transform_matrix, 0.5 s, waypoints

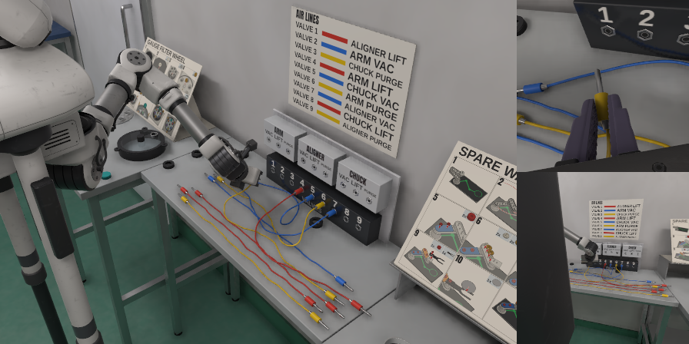R 739 -52 65, 66 24 -71, 33 -94 -1, 12. Camera -101 -963 917, 57 60 -55, 72 -69 -1
matrix: 0.668 0.334 0.665 0.739 0.231 -0.943 0.241 -0.052 0.707 -0.008 -0.707 0.065; gripper: 0.012

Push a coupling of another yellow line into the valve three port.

matrix: 0.707 -0.024 0.707 0.768 -0.020 -1.000 -0.014 -0.109 0.707 -0.004 -0.707 0.060; gripper: 0.000
